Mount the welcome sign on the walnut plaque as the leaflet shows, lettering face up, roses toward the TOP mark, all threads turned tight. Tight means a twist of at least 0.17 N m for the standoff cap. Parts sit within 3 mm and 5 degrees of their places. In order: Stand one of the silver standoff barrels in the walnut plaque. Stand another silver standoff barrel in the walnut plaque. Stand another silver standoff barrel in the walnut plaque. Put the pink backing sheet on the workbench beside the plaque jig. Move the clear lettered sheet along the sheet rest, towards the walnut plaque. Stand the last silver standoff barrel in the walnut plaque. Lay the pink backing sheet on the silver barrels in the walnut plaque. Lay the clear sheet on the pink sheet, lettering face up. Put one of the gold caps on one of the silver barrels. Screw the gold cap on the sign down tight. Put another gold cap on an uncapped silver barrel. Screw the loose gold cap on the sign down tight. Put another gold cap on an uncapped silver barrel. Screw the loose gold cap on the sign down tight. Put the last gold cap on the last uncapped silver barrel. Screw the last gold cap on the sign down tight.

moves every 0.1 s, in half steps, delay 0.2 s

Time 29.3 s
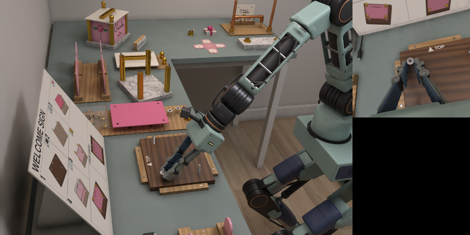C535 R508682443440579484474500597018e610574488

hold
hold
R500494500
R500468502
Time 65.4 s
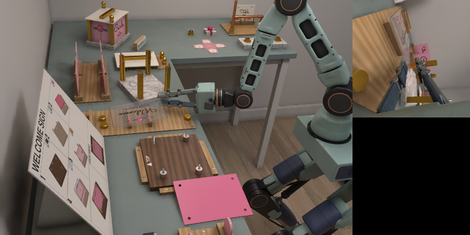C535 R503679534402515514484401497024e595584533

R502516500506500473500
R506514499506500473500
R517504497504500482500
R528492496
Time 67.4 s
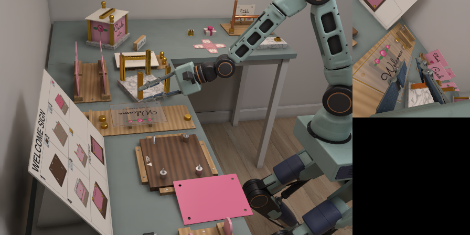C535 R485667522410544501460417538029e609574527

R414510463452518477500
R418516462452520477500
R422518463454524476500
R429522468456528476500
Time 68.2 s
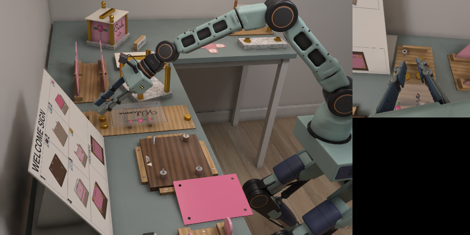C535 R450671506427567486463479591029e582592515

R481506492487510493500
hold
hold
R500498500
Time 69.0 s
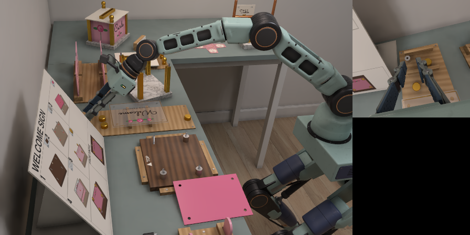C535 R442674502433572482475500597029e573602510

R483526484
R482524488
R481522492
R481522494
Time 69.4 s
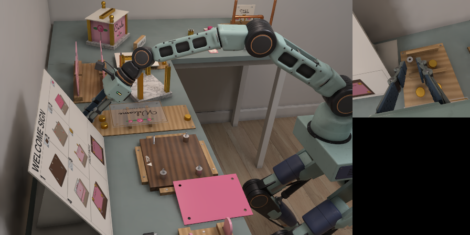C535 R439679499433572482475500597029e570608508

R482518496
R490510498
hold
R500498500
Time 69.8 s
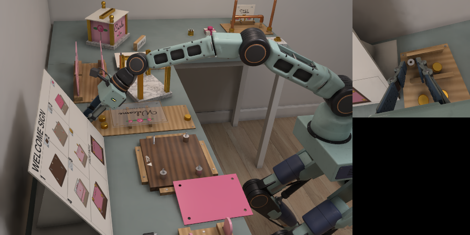C535 R435683497433572482475500597029e567615507

R500500500500500500479
hold
R500500500
hold
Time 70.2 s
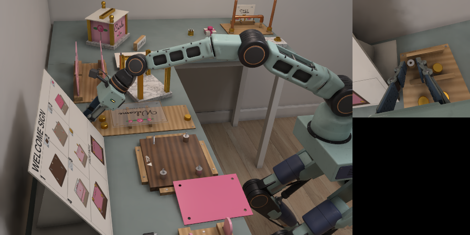C535 R434684497433572482475500597029e566615507

hold
hold
hold
hold
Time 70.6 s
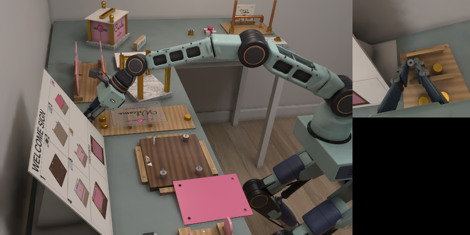C535 R434684497433572482475500597018e566615507

R505476505
R512452509
R522438511
R532446511500502500500
R557460512
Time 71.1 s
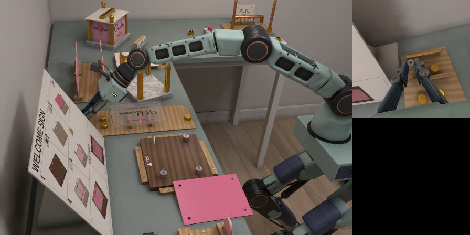C535 R436678498433572482475500597018e568612507

R583474514
R597484513
R603490508500502498500
R603494497
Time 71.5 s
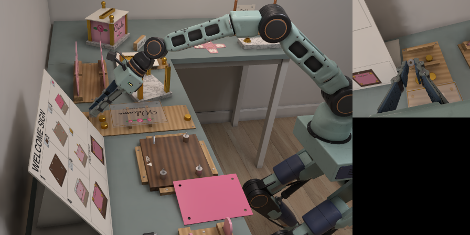C535 R450670501432571483476500597018e579596509

R603496489
R601498477498500498500
R597498466
R593500457500502498500
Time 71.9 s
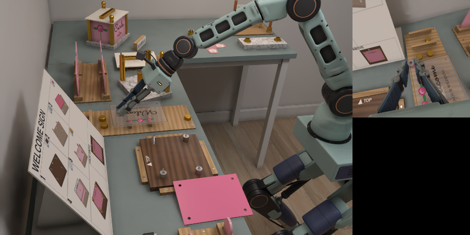C535 R469668501432571484477499597018e596580511

R592502450
R591504450
R584504453
R566502461498500498500
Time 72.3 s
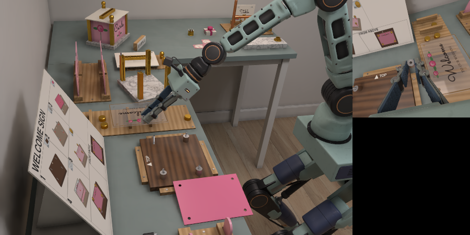C535 R490668492432571485478499598018e611571508

R547502473
R524502485
R507500495
hold
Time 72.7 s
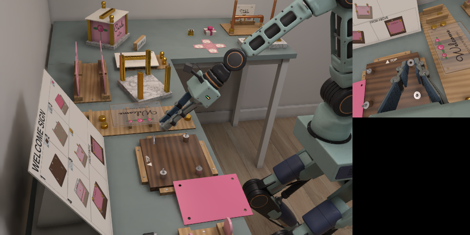C535 R506669483432572485478500598018e622567505

hold
R477510493
R458518487
R461522490
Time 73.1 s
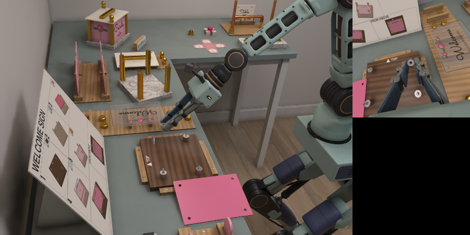C535 R506669483432572485478500598018e623566504

R479516493
R490516498
R496516499
R500512500
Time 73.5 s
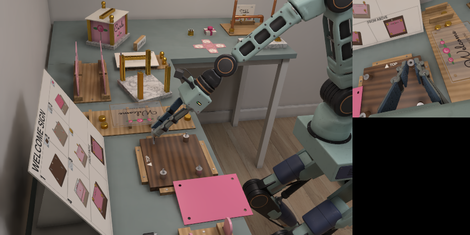C535 R499673481433572485478500598018e615569503

hold
R500500500
hold
R500502500
R500514500
R500528500
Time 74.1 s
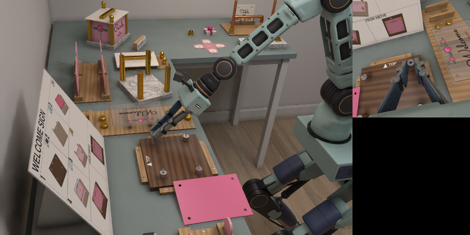C535 R499675481432572485478500598017e613570504

R500532500
R500528500
R500516500
hold
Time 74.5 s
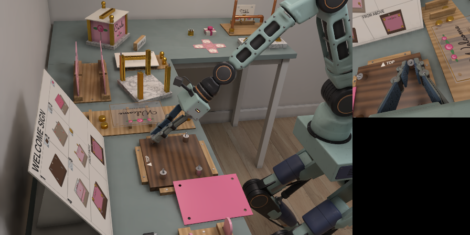C535 R499680481432572485478500598017e610571507

hold
R500502500500500500514
hold
hold
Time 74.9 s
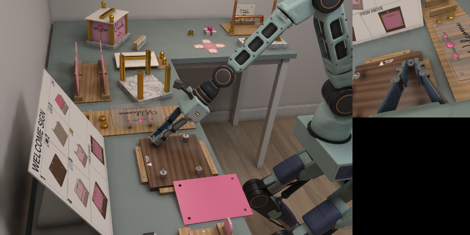C535 R499681481432572485478500598017e608572508

R500500500
hold
hold
R506486501503500503500
R514458503508500510500
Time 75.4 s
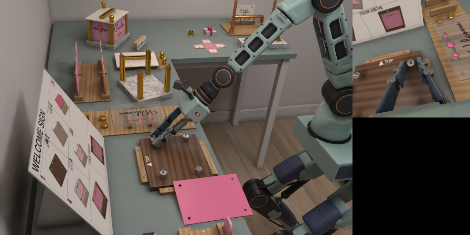C535 R499682481432572485478500598031e608572508

R532438495515498517500
R550434478520494523500
R563446456524488522500
R570468441527486516500
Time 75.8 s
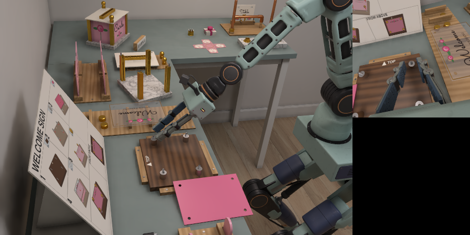C535 R502674481427568488478493597031e617569505

R572484432528484510492
R574492430529484508500
R578494433531484507500
R580500433534482505500
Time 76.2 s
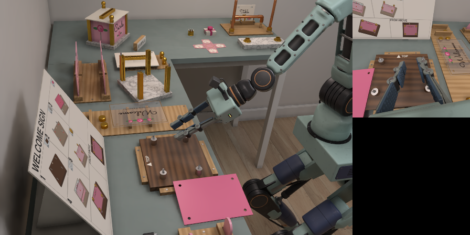C535 R517666469420559493470471591030e631565500

R582504434534482503500
R579506435533482501500
R580508433535482497500
R577514437538484494500
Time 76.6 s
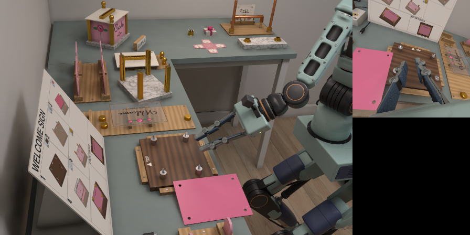C535 R534665455418557497461449577023e637564499

R577520437539486492500
R579524437541488488500
R579528439543490483500
R576534441541492478500
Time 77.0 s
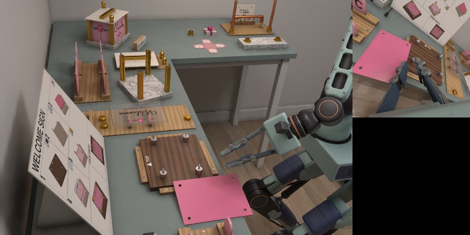C535 R549667442420559502452434558023e637565494

R564534450536496477500
R547528463529498480500
R529518478519500486500
R512508490
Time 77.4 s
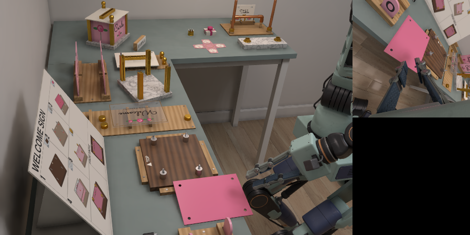C535 R568675428429568518438427530023e631569480

hold
hold
hold
hold
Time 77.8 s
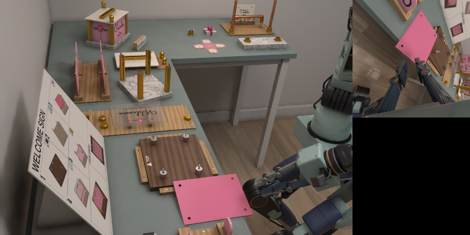C535 R572677425433570524434429523023e629572475

R496508501510502510500e501514467
R494516501522502521500e493532435
R495522497527500528500
R494520499528502531500
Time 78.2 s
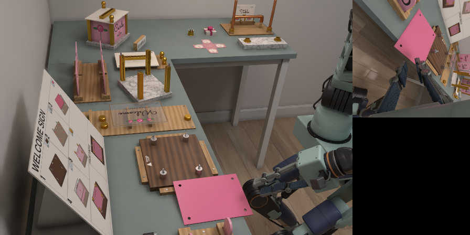C535 R571678426430566528437425520023e629573473

R496522499529502529500
R496522499529502529500
R494522501528502531500
R494522501529502529500
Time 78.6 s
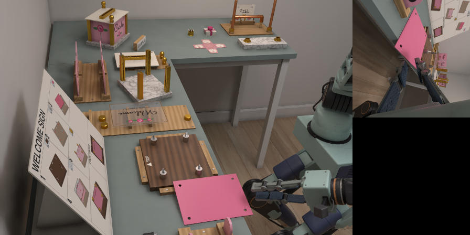C535 R570682425420546539452412505023e627584455

R491518504524502523500
R484516507520500521500
R477512511512500513500
R475508513
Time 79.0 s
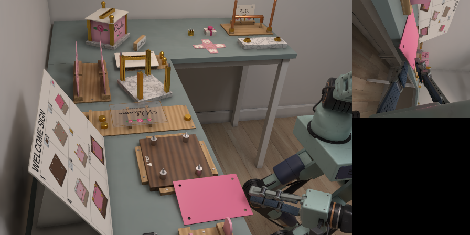C535 R568687426414517548473405486023e628599439

R472504516
R477504513
R486502509
hold
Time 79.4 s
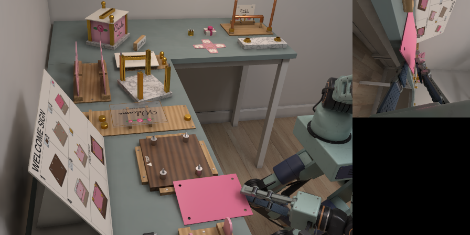C535 R563689429414512549477404482023e626604436

hold
R500500500
R500500500500500500476
hold
hold
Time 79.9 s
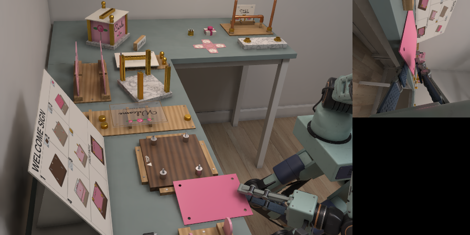C535 R562689430414512549477404482023e625603437

hold
hold
hold
R500498500
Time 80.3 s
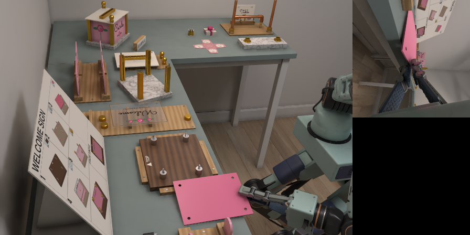C535 R562689430413512549477404483006e625603437

R498474498
R498446498501502496500
R497430497498504498500
R494426499497502497500
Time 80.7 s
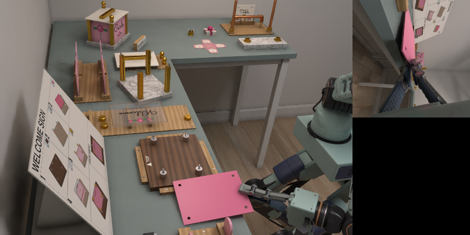C535 R561686430413511548478404483005e625602438

R483426504494500499500
R467428511494498501500
R438446522492492500500
R415462533490484500500
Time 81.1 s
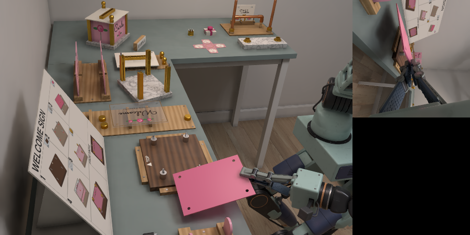C535 R559669430414515549475404487002e627590447

R402474545490476500500
R402482547492468498500
R408492548496460499500
R414498549498456502500
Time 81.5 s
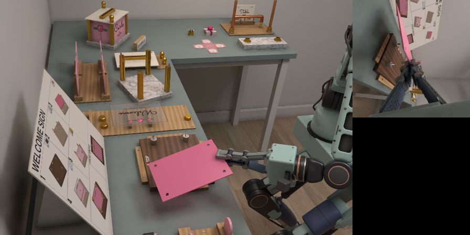C535 R540661437408519535476403490002e625580461

R420504548498454502500
R422506549498454502500
R433506547498456500500
R439504544498458500500
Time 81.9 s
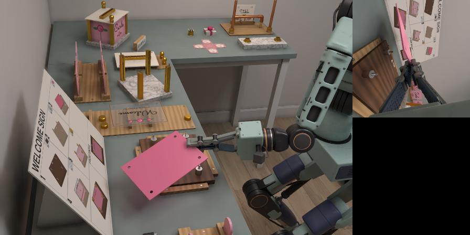C535 R521661448402518503482403485002e622573476

R449504546498460502500
R459506550498458502500
R472508553498456500500
R484508558498456500500
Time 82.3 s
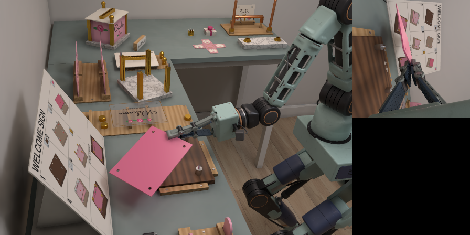C535 R510661457405517475487403481002e615572488

R495508560496456501500
R505510562496454501500
R513510564496454501500
R517508565496454501500
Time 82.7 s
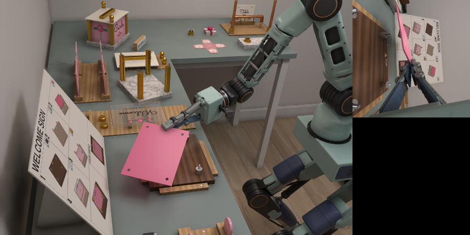C535 R506663471421516441495402480002e605574500

R516512561496456499500e437548546
R514516550496462499500
R511516533496474499500
R505508515
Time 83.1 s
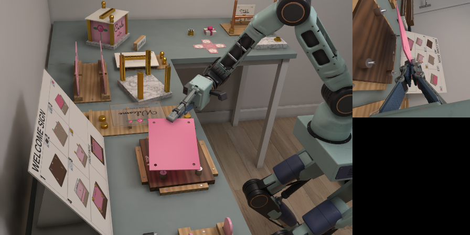C535 R509664483442515420501402481002e592583512

hold
R500498498
hold
R498504500498498502500
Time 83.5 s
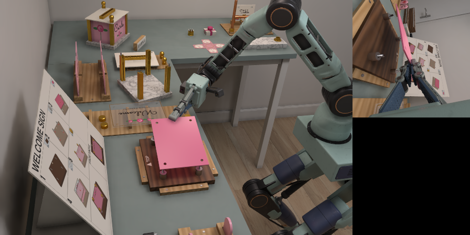C535 R510667488451514414503402483002e587588516

R490518500494498501500
R486528499492498500500
R490526500
R498520500
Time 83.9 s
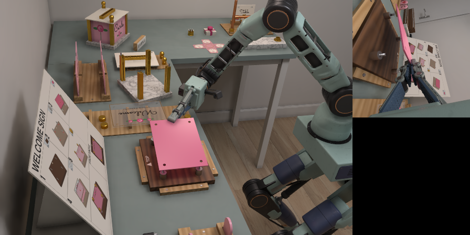C535 R510668488452512413504401484002e584590516

R500512502
R502508502
R501504504
R501502504
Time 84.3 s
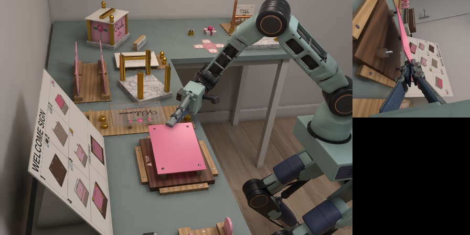C535 R508673488453510412504401487002e581594518

R501502504
R501504504
R500508502
R498508500
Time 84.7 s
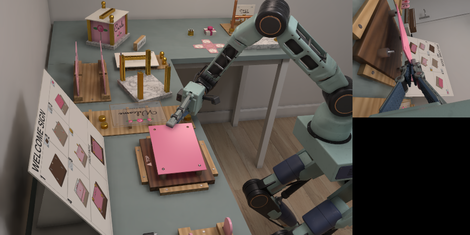C535 R509674488453510412504401487002e580594518

hold
R500500500
hold
hold
R500500500500500500518
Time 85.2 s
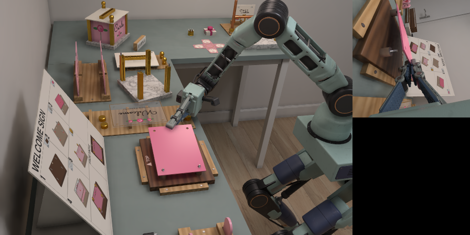C535 R508675488453510412504401486002e579595518

hold
hold
hold
hold
hold
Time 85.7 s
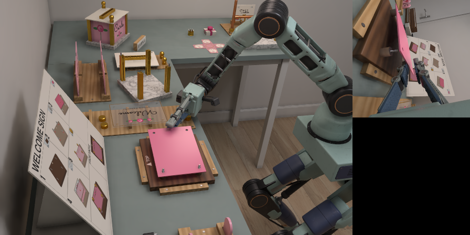C535 R508675488453510412504401486023e579595518

R502500500506500501500
R501498504520500504500
R500496508527500506500
R498500508525500505500
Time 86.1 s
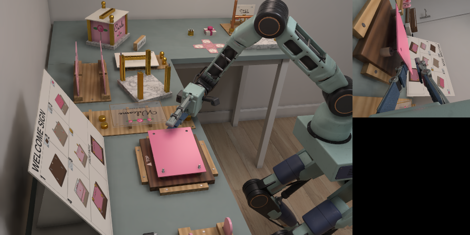C535 R508675488453510413504401486024e580595518

R499506506520500504500
R499514504514500503500
R499518504508500502500
R499518504506500501500
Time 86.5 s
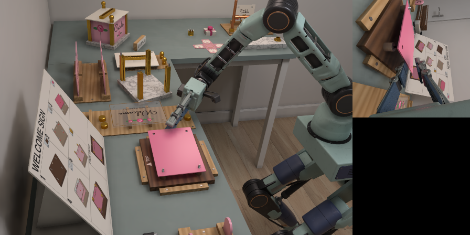C535 R508675490452524416508405469024e585589514

R498514508
R498508510
R497502516
R496496520
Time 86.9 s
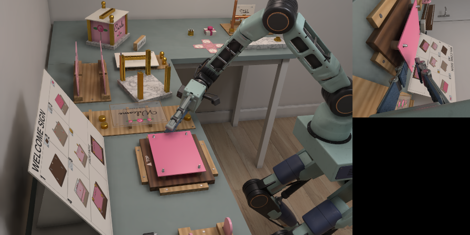C535 R508678490452528417509407463024e584590514

R495494525
R494492529
R494492527
R497496516
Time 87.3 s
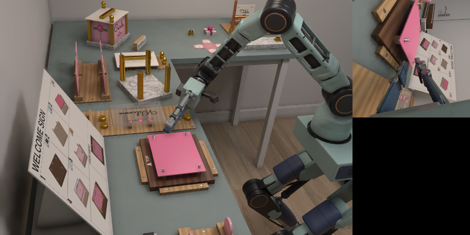C535 R507679494451528417509408463024e583591516

hold
hold
R502476509513496517500e512486490
R502452519525490536500
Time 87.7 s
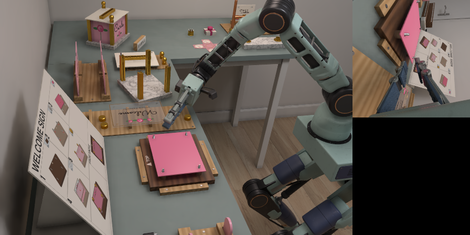C535 R507677499452528417509408463024e583591518

R506444530540484552500
R505452542551480560500
R508466547558478562500
R508478549563474560500
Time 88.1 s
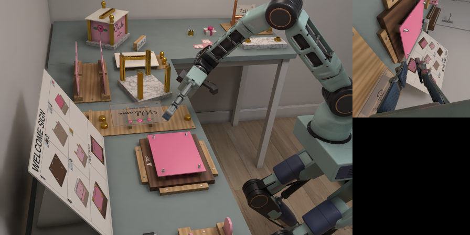C535 R507670502450531419532420449024e588586516

R509488551565472559500
R508494551566470557500
R508502547567468551500
R506506546571464550500
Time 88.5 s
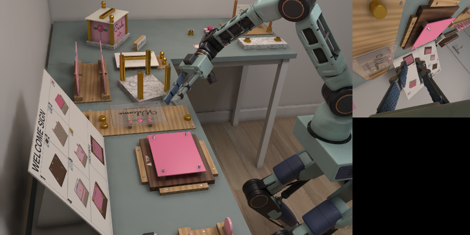C535 R509664512447542426566465433024e596580515

R507510544570462548500
R507512542570460546500
R506514538568458543500
R505518536569454541500
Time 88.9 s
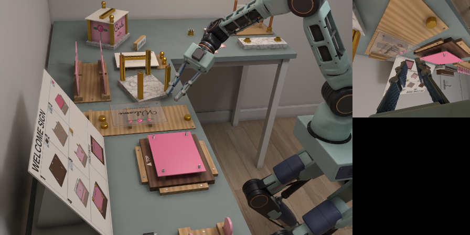C535 R511665523445558440583533455024e602576514

R505520534566454537500e513492488
R506518528559460531500
R504512519546468524500
R503508515531478517500
